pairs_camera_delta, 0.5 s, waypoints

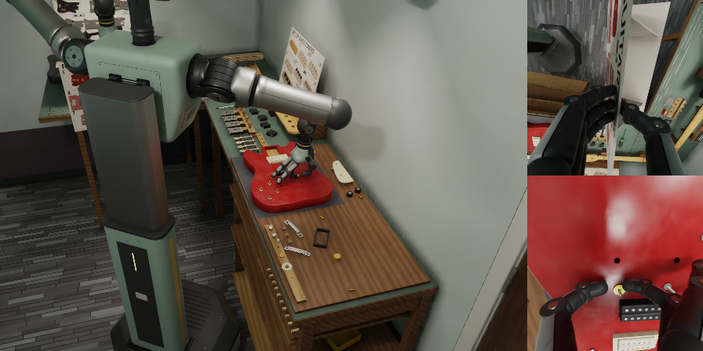R 141 7 1814, -9 82 56, -92 15 -35, 18, tips 0 -19 129, 23 102 129, 0 17 131, -23 103 129. L -616 -477 1866, -5 77 64, -42 -60 68, 0, tips 0 9 144, 23 -6 146, 0 -6 146, -23 -6 146. Base. Camera 1122, 2 -81 -59

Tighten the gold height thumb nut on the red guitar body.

R: position x=-19 y=-6 z=+6 rotation rx=+0.0 ry=+0.2 rz=+0.2 grip=-2 thumb thumb_x=+0 thumb_y=+0 thumb_z=+0 index index_x=+0 index_y=+0 index_z=+0 middle middle_x=+0 middle_y=-1 middle_z=+0 ring ring_x=+0 ring_y=+0 ring_z=+0 | L: position x=+0 y=-1 z=+1 thumb thumb_x=+0 thumb_y=-21 thumb_z=-12 index index_x=+0 index_y=+14 index_z=-7 middle middle_x=+0 middle_y=+15 middle_z=-8 ring ring_x=+0 ring_y=+14 ring_z=-7 | base forward=+0 left=+0 turn_left=+0.0
